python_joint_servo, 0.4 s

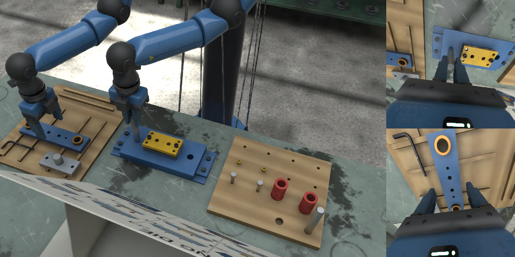R joints 26 25 68 0 -93 -107, 533 -433 60, -1 0 -100, -99 14 1, 73. L joints -43 37 56 0 -93 35, 492 -173 106, 0 0 -100, 14 99 0, 19. Torso joints 825. Base. Camera 1112 138 842, -64 -14 -75, -22 98 1
right.servo_j([0.446, 0.429, 1.193, -0.003, -1.629, -1.873])
right.gripper.move(0.073)
left.servo_j([-0.757, 0.647, 0.970, 0.000, -1.618, 0.618])
left.gripper.move(0.019)
torso.move(0.825)
base.move(0.000, 0.000, 0.000)

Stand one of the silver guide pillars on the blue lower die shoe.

right.servo_j([0.446, 0.428, 1.195, -0.003, -1.630, -1.873])
left.servo_j([-0.757, 0.638, 1.029, 0.000, -1.667, 0.618])
left.gripper.move(0.030)
